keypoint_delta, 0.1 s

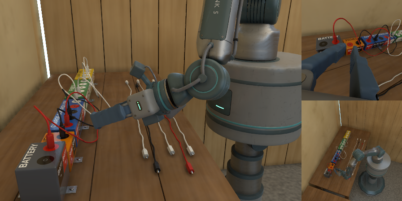R -110 237 546, -87 42 25, 35 17 92, 17. Base. Camera 1160, 0 34 94, 100 0 0

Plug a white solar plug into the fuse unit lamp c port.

R507469499532548531548547523 B500500500
